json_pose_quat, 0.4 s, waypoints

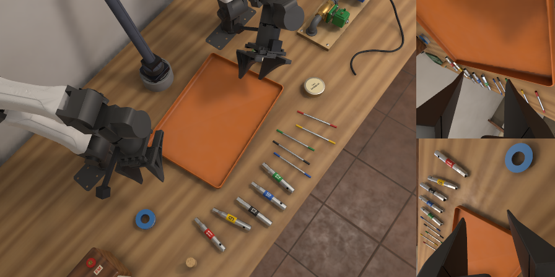R 262 -269 133, 42 8 -90, -74 -55 -39, 62. L 264 134 94, 28 -67 -69, 54 70 -47, 63. Camera 583 -318 947, -31 25 -92, 77 64 -9
{"right": {"position": [0.262, -0.269, 0.133], "rotation": [0.135, -0.862, 0.457, -0.171], "gripper": 0.062}, "left": {"position": [0.264, 0.134, 0.094], "rotation": [0.234, 0.220, 0.892, -0.318], "gripper": 0.063}}

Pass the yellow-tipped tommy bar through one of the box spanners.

{"right": {"position": [0.297, -0.257, 0.129], "rotation": [0.183, -0.756, 0.610, -0.150], "gripper": 0.055}, "left": {"position": [0.303, 0.135, 0.086], "rotation": [0.243, 0.179, 0.921, -0.245], "gripper": 0.052}}
